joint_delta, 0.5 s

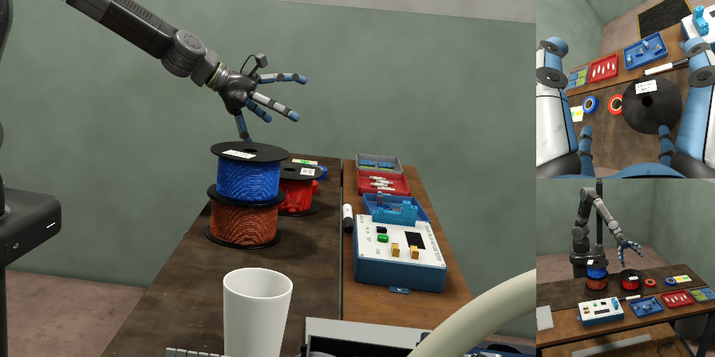R joints -59 10 -33 110 121 -2 52, 596 280 196, 81 31 -49, -36 -40 -84, 150, tips 0 -96 141, 96 0 141, 0 96 141, -96 0 141. Camera 831 -1053 441, -18 95 -27, 97 21 9

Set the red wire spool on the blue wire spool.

R963517984468651458152500t500499499i500500500m500500500r499500499
